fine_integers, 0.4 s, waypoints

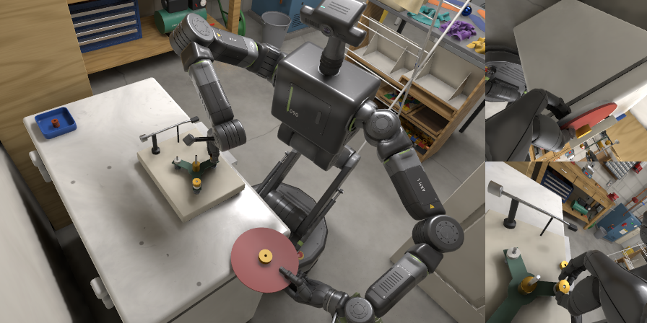R 383 -126 945, 0 -1 -100, -59 -81 1, 16, tips 16 31 124, 24 62 125, 6 62 125, -10 41 58, -21 40 52. L 492 254 856, 4 -97 24, -1 24 97, 10, tips 16 -35 124, 24 -59 125, 6 -60 125, -10 -43 56, -22 -41 51. Base. Camera 914 362 1756, -54 -38 -75, -67 74 10
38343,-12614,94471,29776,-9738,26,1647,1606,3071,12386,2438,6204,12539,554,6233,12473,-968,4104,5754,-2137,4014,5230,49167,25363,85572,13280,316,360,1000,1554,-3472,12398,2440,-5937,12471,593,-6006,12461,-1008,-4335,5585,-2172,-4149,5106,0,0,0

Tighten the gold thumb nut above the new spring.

38134,-12595,94464,22869,-21541,-86,159,1506,4110,12081,2320,5808,12373,581,5879,12298,-1064,4263,5550,-2148,4138,5108,49113,25328,85753,13179,282,387,0,2204,-8073,9591,1777,-2898,10768,465,-3516,10966,-1021,-4363,5560,-2107,-4067,5171,-5,3,1
